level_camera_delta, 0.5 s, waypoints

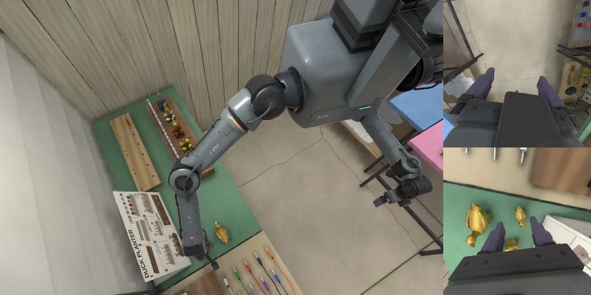R -147 1233 105, 0 100 1, -63 1 -78, 54. L 675 1139 301, 0 100 0, -98 0 -21, 94. Base. Camera 2117, -5 89 46, 100 6 0

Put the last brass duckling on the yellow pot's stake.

R502518491499499501500 L500500500500500500500 B500500500
